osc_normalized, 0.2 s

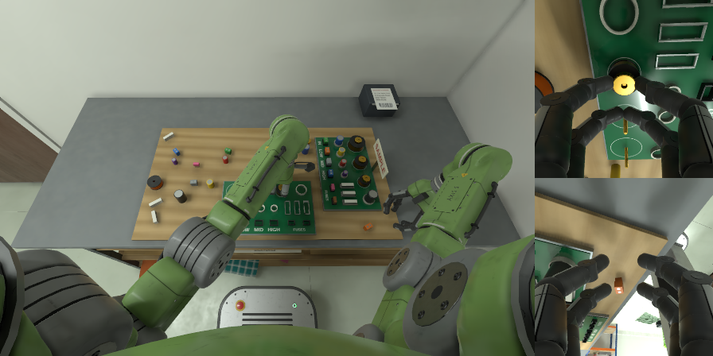R 354 -378 62, -12 32 -94, -93 -36 0, 29, tips 18 -23 147, 18 22 146, -18 22 146, -18 -23 146. L 459 -31 53, 0 7 -100, -100 5 0, 19, tips 18 17 146, 18 -18 146, -18 -7 142, -18 7 142. Base. Head 0 60. Camera 99 -1 734, 50 0 -87, 0 -100 0

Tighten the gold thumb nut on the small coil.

[0.000, 0.000, 0.000, 0.000, 0.000, 0.000, 0.53, 0.000, 0.000, 0.000, 0.000, 0.000, 0.000, 0.000, 0.000, 0.000, 0.000, 0.000, 0.000, 0.047, -0.014, 0.001, 0.003, 0.002, -0.690, 0.93, 0.000, 0.008, 0.007, 0.000, -0.019, 0.006, 0.000, -0.017, 0.003, 0.000, 0.010, 0.008, 0.000, 0.000, 0.000, 0.000, 0.000]
